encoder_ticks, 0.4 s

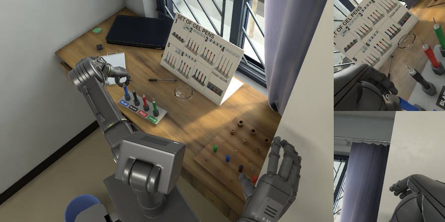R joints 55 143 14 123 -6 22 -154, 235 -120 1640, 53 74 -42, 65 -3 76, 81, tips 13 -10 103, 18 89 104, 3 90 105, -11 90 102, -24 88 86. L joints 10 108 -82 65 29 45 72, 225 722 1009, 0 0 -100, -100 -1 0, 11, tips 14 -27 104, 20 -51 106, 6 -50 106, -8 -35 52, -18 -33 47. Torso joints 842. Base. Camera 5 -276 2165, 22 53 -82, 87 -49 -8
2669,3676,2205,3450,1984,2293,300,81,13,-10,103,18,89,104,3,90,105,-11,90,102,-24,88,86,2156,3276,1111,2785,2381,2565,2863,11,14,-27,104,20,-51,106,6,-50,106,-8,-35,52,-18,-33,47,842,0,0,2048

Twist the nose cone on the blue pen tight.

2668,3678,2208,3449,1985,2292,301,81,13,-10,103,18,89,104,3,90,105,-11,90,102,-24,88,86,2331,3369,1089,3089,2659,1939,3022,20,12,-23,104,20,-56,106,6,-56,106,-8,-34,55,-18,-33,48,842,0,0,2048
